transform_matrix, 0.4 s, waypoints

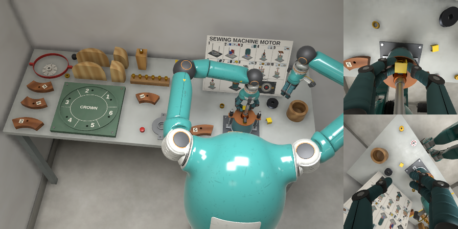R 407 -222 306, 0 0 -100, -79 61 0, 37, tips 0 -27 145, 12 26 146, -12 27 146. L 404 -52 146, -1 0 -100, 2 -100 -1, 19, tips 0 19 145, 12 -17 146, -12 -18 146. Base. Camera -605 172 1668, 52 7 -85, 11 -99 -1
right matrix: -0.613 -0.790 0.002 0.407 -0.790 0.613 0.005 -0.222 -0.005 0.001 -1.000 0.306; gripper: 0.037; thumb: 0.000 -0.027 0.145; index: 0.012 0.026 0.146; middle: -0.012 0.027 0.146
left matrix: 1.000 0.021 -0.007 0.404 0.021 -1.000 0.005 -0.052 -0.007 -0.005 -1.000 0.146; gripper: 0.019; thumb: 0.000 0.019 0.145; index: 0.012 -0.017 0.146; middle: -0.012 -0.018 0.146
base: 0.000 0.000 0.000

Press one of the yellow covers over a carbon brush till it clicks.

right gripper: 0.036; index: 0.012 0.027 0.146; middle: -0.012 0.026 0.146
left matrix: 1.000 0.021 -0.007 0.404 0.021 -1.000 0.006 -0.052 -0.007 -0.006 -1.000 0.136; gripper: 0.004; thumb: 0.000 -0.014 0.128; index: 0.012 0.008 0.134; middle: -0.012 0.007 0.135
